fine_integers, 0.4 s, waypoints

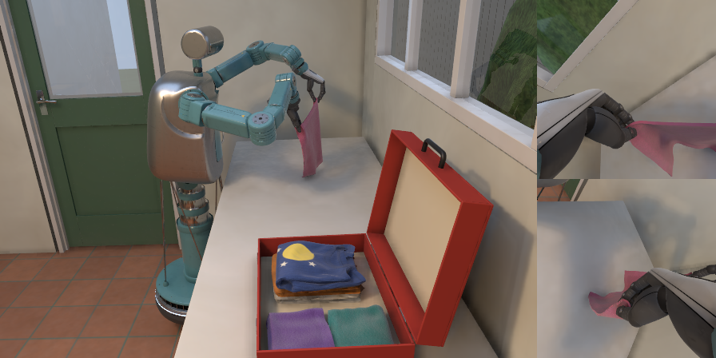R 490 -114 238, 32 -22 -92, 6 97 -22, 0, tips 17 42 123, 21 56 125, 5 54 123. L 587 61 319, 0 0 -100, -99 -11 0, 0, tips 17 -41 123, 22 -54 125, 5 -53 124. Base. Camera 293 -1876 749, 3 92 -38, 100 -5 -5
48962,-11441,23798,375,27939,-3210,0,1667,4187,12271,2126,5629,12484,462,5395,12320,58684,6096,31898,-23381,20922,4,0,1650,-4141,12264,2211,-5382,12521,453,-5311,12380,0,0,0

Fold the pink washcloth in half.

51491,-13296,26892,-803,29110,-2143,0,1722,5993,11463,1967,4270,11955,482,5024,12126,58993,6651,32150,-22904,21562,5,0,1762,-5884,11519,1969,-4101,11851,477,-4812,12124,-9,-2,0
